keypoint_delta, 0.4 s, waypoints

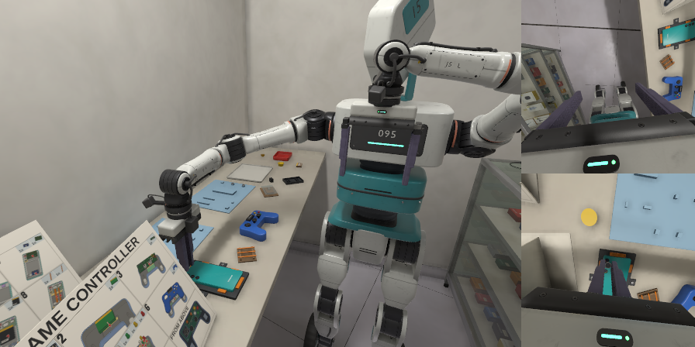R -218 550 656, 0 100 1, 33 -1 94, 15. L 263 263 623, 0 100 0, -91 0 42, 128. Base. Camera 611, 0 38 92, 100 1 0

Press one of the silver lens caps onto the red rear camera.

R499510500501500501497501492 L500500500500500500500500500 B500500500
